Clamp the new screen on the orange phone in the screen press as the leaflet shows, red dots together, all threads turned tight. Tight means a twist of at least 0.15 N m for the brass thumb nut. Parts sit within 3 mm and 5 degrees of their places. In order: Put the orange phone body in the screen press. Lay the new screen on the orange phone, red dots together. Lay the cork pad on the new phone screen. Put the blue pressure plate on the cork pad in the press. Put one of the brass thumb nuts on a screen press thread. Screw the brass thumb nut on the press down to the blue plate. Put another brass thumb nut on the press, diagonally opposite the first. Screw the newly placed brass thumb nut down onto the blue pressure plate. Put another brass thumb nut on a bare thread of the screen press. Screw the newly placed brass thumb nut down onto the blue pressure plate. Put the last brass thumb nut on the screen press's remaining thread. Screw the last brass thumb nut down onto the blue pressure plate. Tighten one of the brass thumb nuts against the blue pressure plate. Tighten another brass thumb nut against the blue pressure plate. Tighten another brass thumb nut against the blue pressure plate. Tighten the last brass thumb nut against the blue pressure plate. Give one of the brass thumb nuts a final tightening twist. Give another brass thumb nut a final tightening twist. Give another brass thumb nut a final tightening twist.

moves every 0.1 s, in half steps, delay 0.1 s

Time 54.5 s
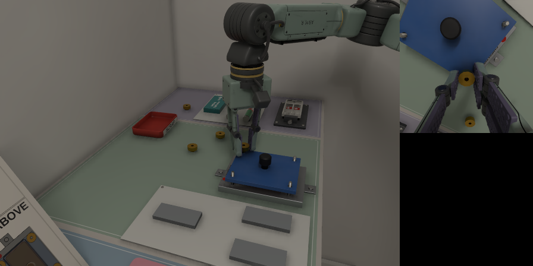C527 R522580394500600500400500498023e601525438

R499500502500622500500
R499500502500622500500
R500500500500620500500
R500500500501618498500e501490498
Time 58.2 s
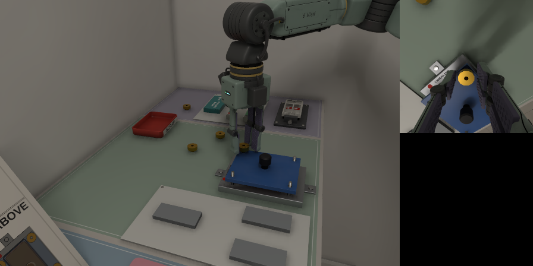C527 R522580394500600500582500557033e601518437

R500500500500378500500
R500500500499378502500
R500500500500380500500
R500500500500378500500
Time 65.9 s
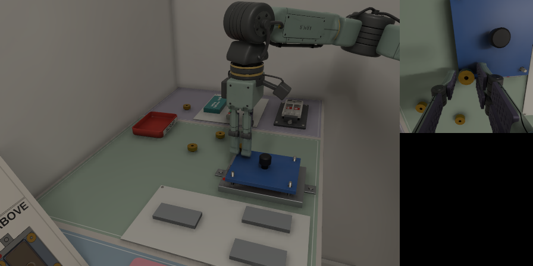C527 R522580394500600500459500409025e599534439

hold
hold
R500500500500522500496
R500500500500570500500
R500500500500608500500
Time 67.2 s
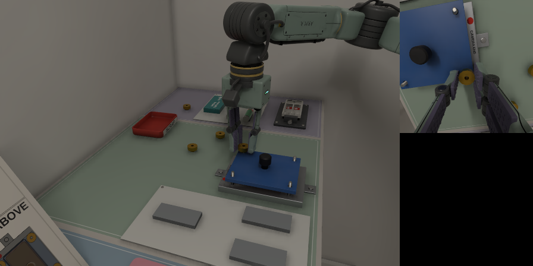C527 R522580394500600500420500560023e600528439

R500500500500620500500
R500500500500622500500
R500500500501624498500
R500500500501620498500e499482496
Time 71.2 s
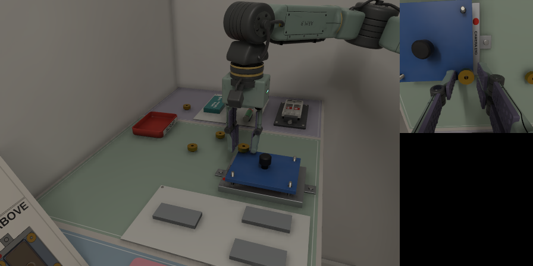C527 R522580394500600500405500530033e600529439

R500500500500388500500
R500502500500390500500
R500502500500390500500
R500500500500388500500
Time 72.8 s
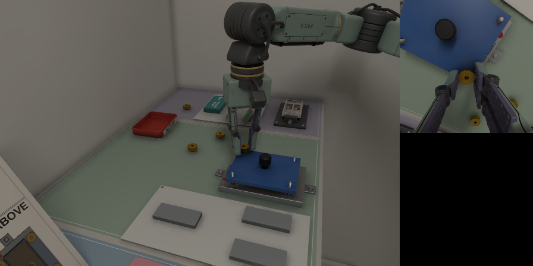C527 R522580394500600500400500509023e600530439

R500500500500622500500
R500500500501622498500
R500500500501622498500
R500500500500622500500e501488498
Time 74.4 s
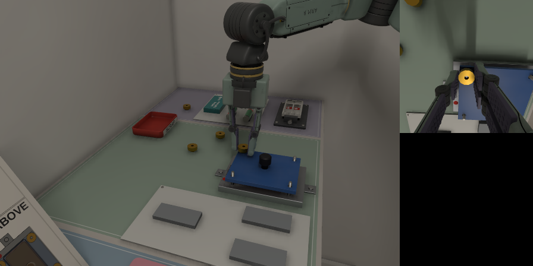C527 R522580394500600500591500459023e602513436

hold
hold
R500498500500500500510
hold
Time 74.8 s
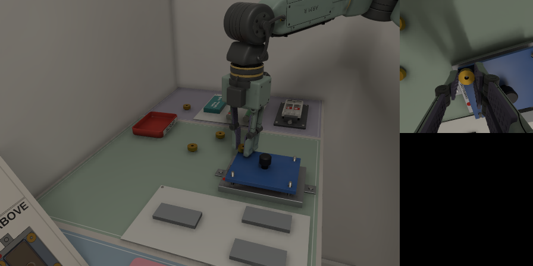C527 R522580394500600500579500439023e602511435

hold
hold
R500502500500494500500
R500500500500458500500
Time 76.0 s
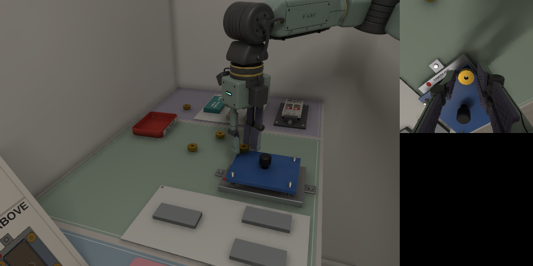C527 R522580394500600500572500570033e601521438

R500500500500386500500e498528506
R501500498500388500500
R500500500500388500500
R500500500500386500500
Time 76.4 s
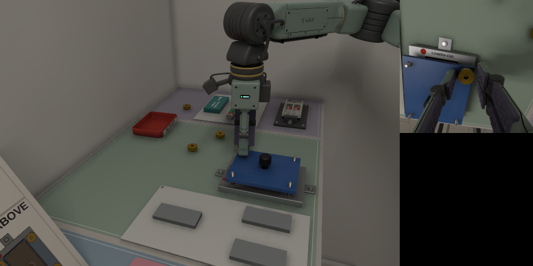C527 R522580394500600500508500600033e600525438

R500500500500390500500
R500500500500388500500
R500500500500388500500
R500500500500386500500
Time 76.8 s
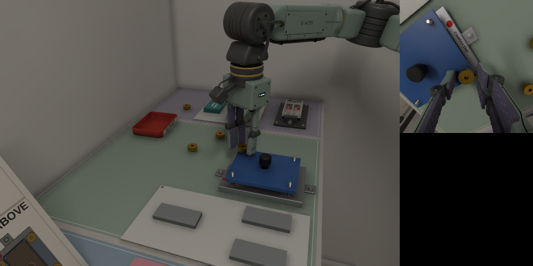C527 R522580394500600500432500573033e600528439

R500500500500386500500
R500500500500388500500
R500500500500388500500
R500500500500388500500
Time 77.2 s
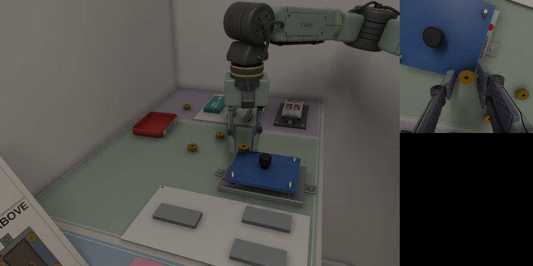C527 R522580394500600500401500488033e600531439

R500500500500390500500
R500500500500386500500
R500500500500392500487
R500500500500430500500
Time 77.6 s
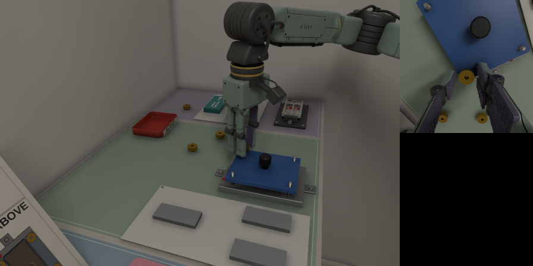C527 R522580394500600500433500426033e599532439

R500500500500472500500
hold
hold
hold
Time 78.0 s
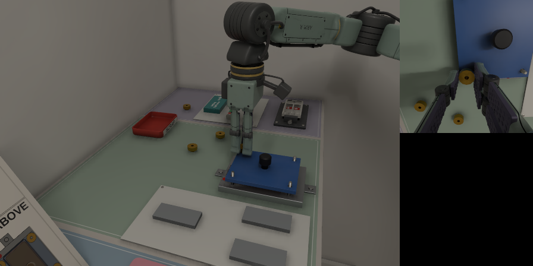C527 R522580394500600500459500409023e599533439

R500500500500506500496
R500500500500546500500e498504499
R500500500500592500500
R500500500500616500500
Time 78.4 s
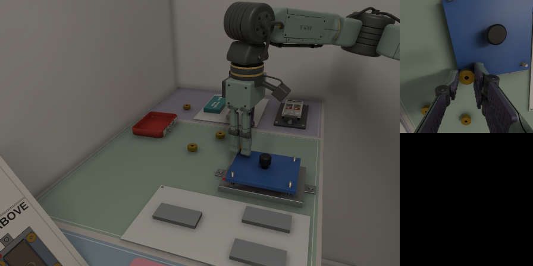C527 R522580394500600500439500420023e599533439

R498500499500620500500
R498500499500624500500
R500500500500624500500
R500500500500622500500
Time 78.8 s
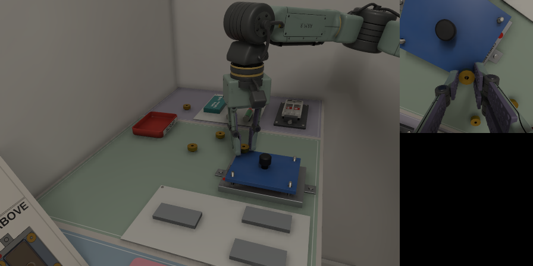C527 R522580394500600500400500508023e600530439

R500500500500622500500
R500500500500622500500e499490498
R500500500500622500500
R500500500500622500500
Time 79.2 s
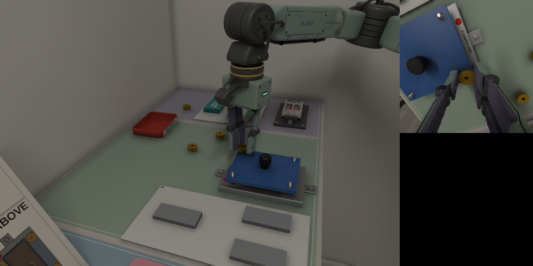C527 R522580394500600500436500576023e600528439

R500500500500622500500
R500500500501622498500
R500500500501622498500
R500500500500620500500
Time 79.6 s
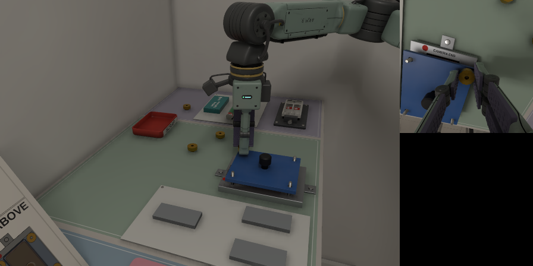C527 R522580394500600500531500595023e601523438

R502500501500620500500
R502500501500624500500e503482497
R502500501501624498500
R502500501501620498500
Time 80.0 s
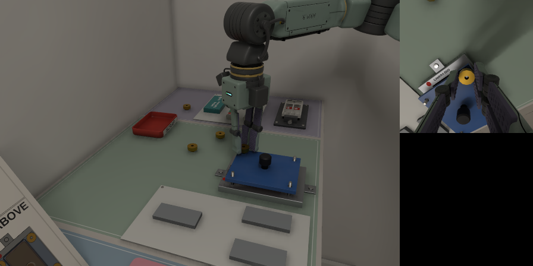C527 R522580394500600500593500536023e601519437

R500500500500622500500
R500500500500624500500
R501500498500618500500e502474492
R501498498501578498500
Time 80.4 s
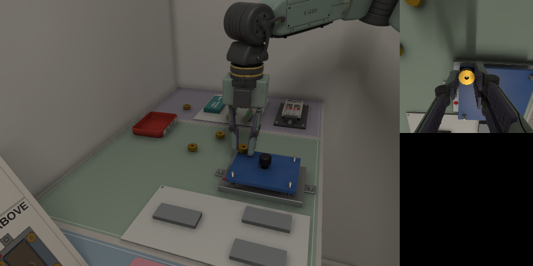C527 R522580394500600500587500450023e602513436

R501498498501530498500
R500498500500506500500
hold
R501498498500500500511
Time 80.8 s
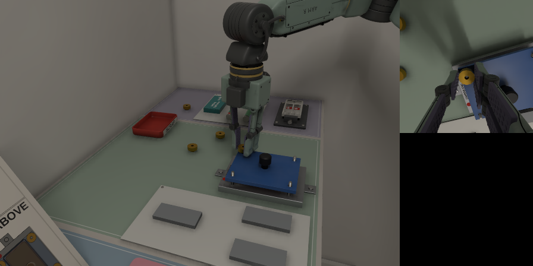C527 R522580394500600500579500439023e602512435

hold
R500500500
hold
R499498502
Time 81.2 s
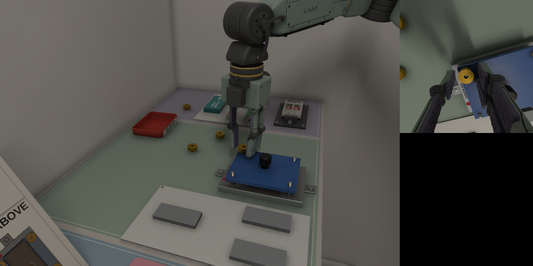C527 R522580394500600500579500439034e602512435

R497482503499492502500
R493466504501482504507
R482470511506458508500
R470484518511434512500
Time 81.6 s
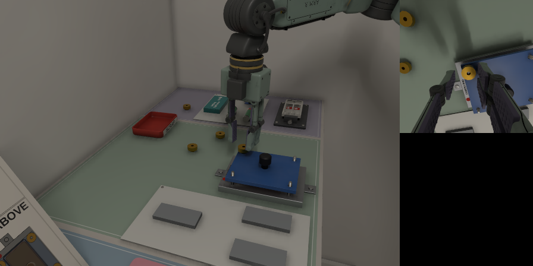C527 R521575395498600501585502447037e602511435

R462498522515422513500
R462502522519418514500
R462502522521416513500
R462502522522418511500
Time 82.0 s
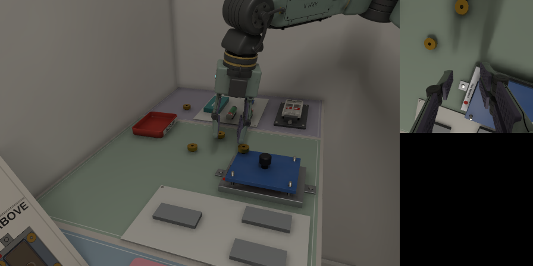C527 R512575400485598509598515510042e602513436

R462502524524420509500
R462502522529422509500
R464502523531424507500
R465502521532426505500
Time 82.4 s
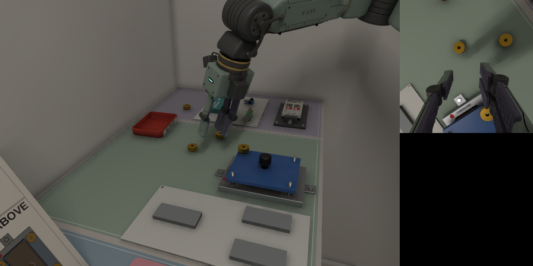C527 R505575404473595515580513559042e602514436

R472502519528438504500
R480502513522456502500
R489500507512476502500
hold
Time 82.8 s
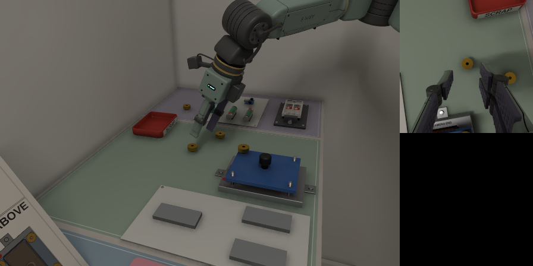C527 R499575408464591520549500587042e602514436

R500500500500498500500
hold
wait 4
R500502500
hold
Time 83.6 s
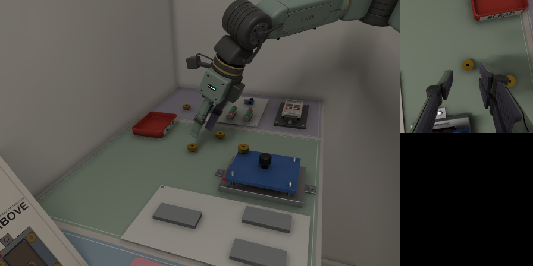C527 R499575408464591519548500588041e602514436

hold
hold
R494514505
R486530511
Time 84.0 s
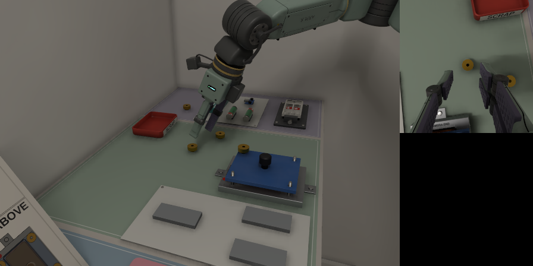C527 R499577408464591520548500588041e602515436

R481544515
R479548515
R484542512
R489528507
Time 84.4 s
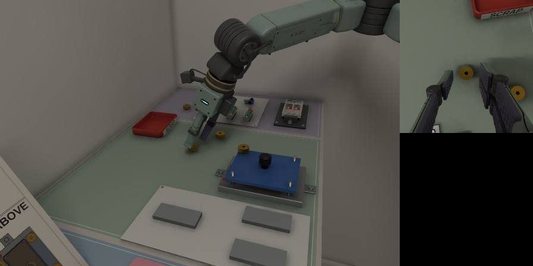C527 R495586411464591519548500588042e599520436

R494514505
R498504501
hold
R500500500500500500474
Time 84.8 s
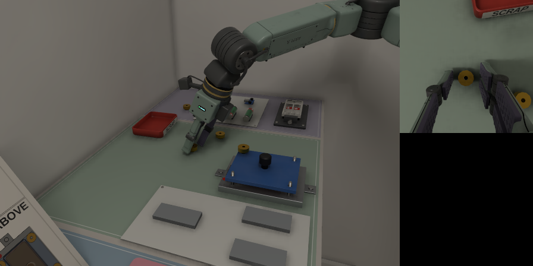C527 R494588411464591519548500588042e598521436

hold
hold
hold
hold
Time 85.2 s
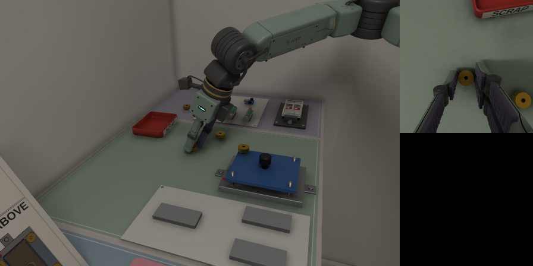C527 R494588411464591519548500588024e598521436

hold
hold
hold
R500478500
R500452500
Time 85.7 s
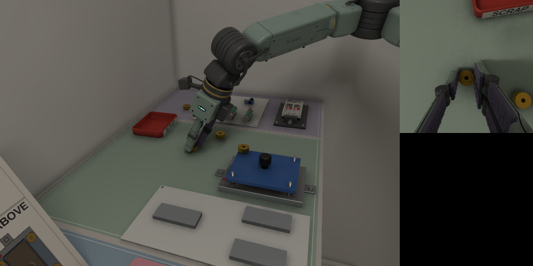C527 R494588411464591519548500588024e598521436

R502422499
R509412492500498500500
R528430469501492498500
R553458443501484498500
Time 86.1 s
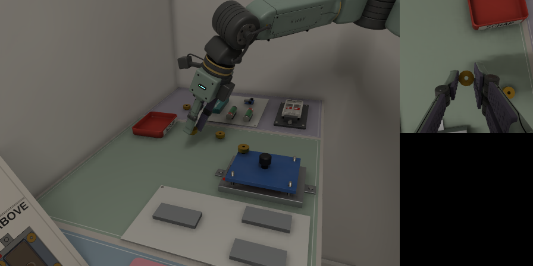C527 R495572410463591519547500588024e601513435

R567482428501480498500
R572494425499480498500
R572502425499480498500e530498513
R572504425498478499500e525508514
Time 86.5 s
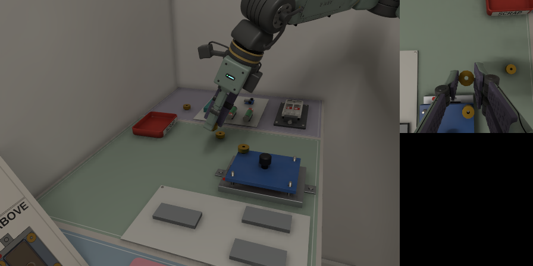C527 R508568397462591515536499593024e607509437

R573502424498478499500e516528517
R573502422498478499500e509528513
R570502425500478500500e507512506
R573504424500478500500
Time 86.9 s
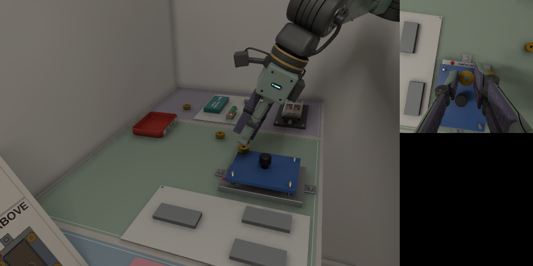C527 R525568379460591508519500598024e612513440

R572510425498478499500
R564518433498482499500
R543532454500488500500
R519538477500494500500
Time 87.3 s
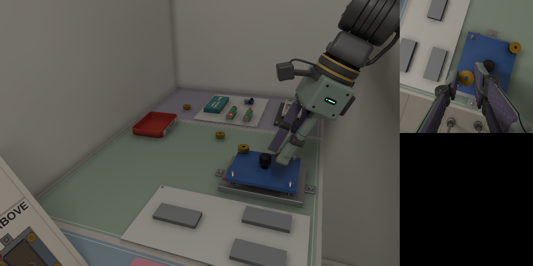C527 R539570365458591502505500600024e611513440

R507528492
hold
hold
R500500500
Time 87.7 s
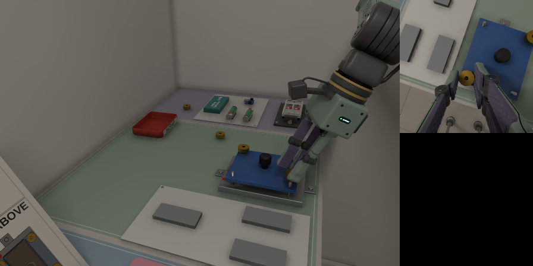C527 R540575363459591502503500600024e611514440

hold
R500502500
R500504500
R498508499
R500508500
R500510500
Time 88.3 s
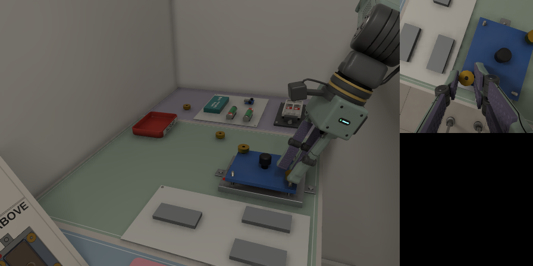C527 R540576363459591502503500600024e610515440

R500510500
R500508500
R500504500
R500500500
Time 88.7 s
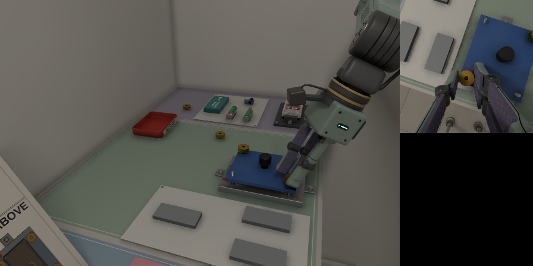C527 R540578363459591501503500600024e610516440

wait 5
R500500500500500500510
R500500500500498500509
hold
hold
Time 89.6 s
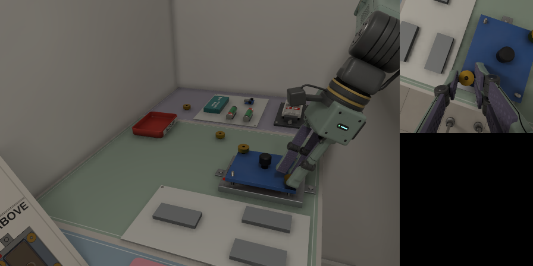C527 R540578363459591501503500600028e610516441

R500500500501500498500
R500502500501496490500
R498504499502492480500
R498504499504488472500
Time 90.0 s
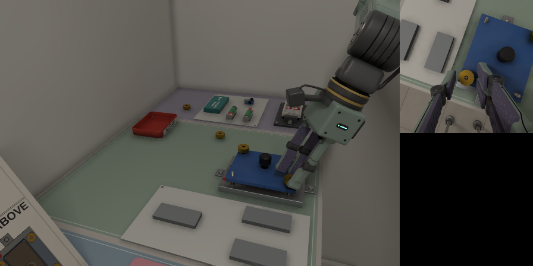C527 R540578363461592501501499600033e609516440

R498504501505486470500
R498504499503484470500
R498504499501484469500
R498504499500486471500
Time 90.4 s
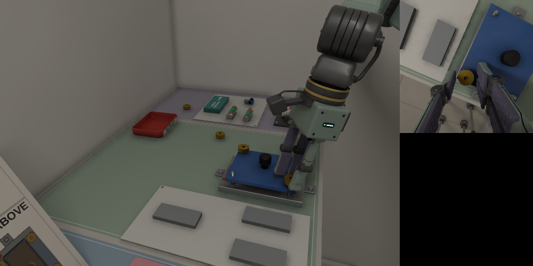C527 R540579363484599500489498599033e601516436

R498506501502482473500
R499504502503450484500
R500500500502410494500
R500500500500390500500
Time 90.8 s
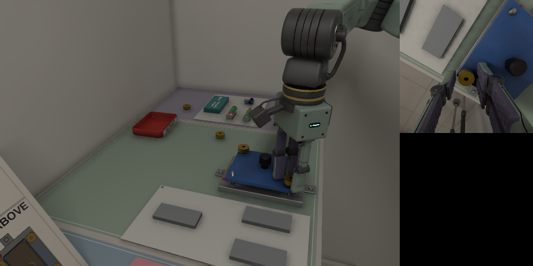C527 R539580363500600500470500595033e596517434

R500500500500386500500
R500500500500382500500
R500500500500382500500
R500500500500386500500
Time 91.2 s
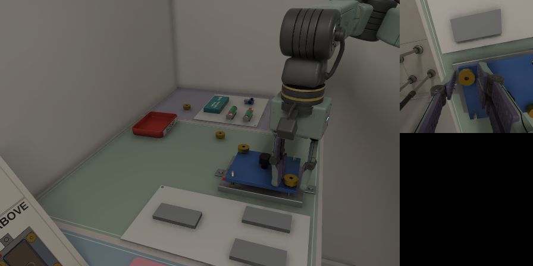C527 R539580363500600500405500532033e594525435

R500500500500384500500
R500500500500384500500
R500500500500386500500
R500500500500386500500
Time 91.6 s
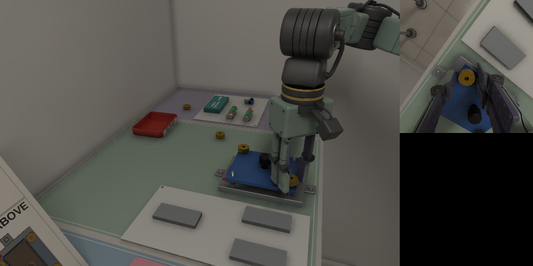C527 R539580363500600500409500459033e594529435

R500500500500384500500
R500500500500384500500e501504502
R500500500500386500500e502492501
R500500500500384500500
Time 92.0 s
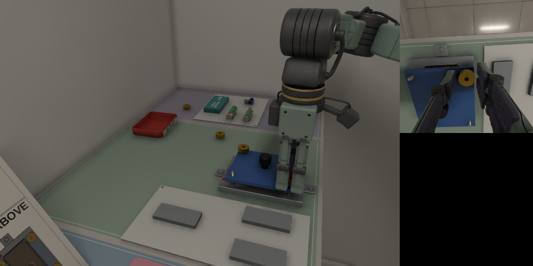C527 R539580363500600500470500405033e593532435

R500500500500388500487
R498500499500424500500
hold
R500500500500496500500
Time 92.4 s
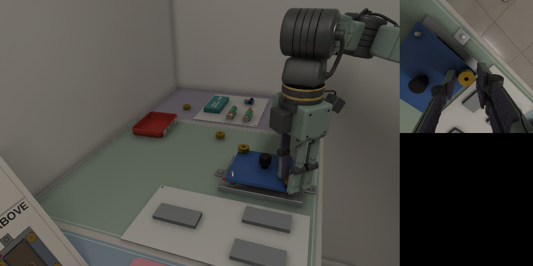C527 R539580363500600500543500410026e592533435

hold
hold
R502502501500506500496
R502502501500546500500
